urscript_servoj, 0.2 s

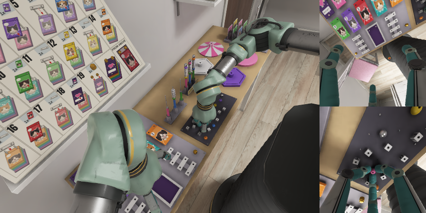R joints 78 25 -102 104 -132 91 53, 446 -78 15, 0 0 -100, -100 -5 0, 11, tips 0 -13 147, 12 7 146, -12 7 147. L joints 108 55 -96 118 -114 114 -66, 421 270 257, 0 0 -100, 0 -100 0, 142, tips 0 82 147, 71 -41 147, -71 -41 147. Torso joints 344. Camera 282 303 699, 45 -42 -79, -79 -59 -14
servoj([1.3634, 0.4298, -1.7757, 1.8136, -2.3082, 1.5920, 0.9164]) # right
rq_move(234) # right
set_thumb([0.000, -0.013, 0.147]) # right
set_index([0.012, 0.007, 0.146]) # right
set_middle([-0.012, 0.007, 0.147]) # right
servoj([1.8925, 0.9681, -1.6736, 2.0570, -1.9956, 1.9951, -1.1433]) # left
rq_move(0) # left
set_thumb([0.000, 0.082, 0.147]) # left
set_index([0.071, -0.041, 0.147]) # left
set_middle([-0.071, -0.041, 0.147]) # left
set_torso([0.344])

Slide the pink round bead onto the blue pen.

servoj([1.4195, 0.4368, -1.7549, 1.8377, -2.2669, 1.6330, 0.8993]) # right
rq_move(255) # right
set_thumb([0.000, -0.009, 0.145]) # right
set_index([0.008, 0.005, 0.144]) # right
set_middle([-0.007, 0.004, 0.144]) # right
servoj([1.8928, 0.9686, -1.6734, 2.0580, -1.9956, 1.9952, -1.1429]) # left
